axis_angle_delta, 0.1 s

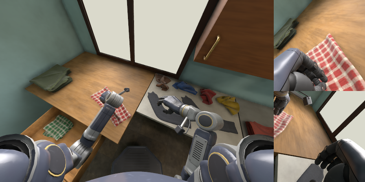R 361 -149 923, 28 19 -94, 77 54 34, 31, tips 15 24 124, 21 70 125, 4 70 125, -13 70 121, -28 72 109. L 464 195 830, 9 9 -99, -73 -67 -13, 0, tips 14 -37 121, 22 -49 125, 3 -49 124, -12 -51 122, -28 -53 109. Base. Head 0 52. Camera 107 0 1407, 62 0 -79, 0 -100 0

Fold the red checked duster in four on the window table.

right position: 0.0 0.0 0.0; gripper: 3.2; thumb: 0.0 -0.1 0.0; index: 0.0 0.0 0.0; middle: 0.0 0.0 0.0; ring: 0.0 0.0 0.0
left position: 0.0 0.0 0.0; gripper: 0.3; thumb: 0.0 0.5 0.2; index: 0.0 -0.2 0.1; middle: 0.0 -0.2 0.1; ring: 0.0 -0.1 0.0; little: 0.0 0.0 0.0
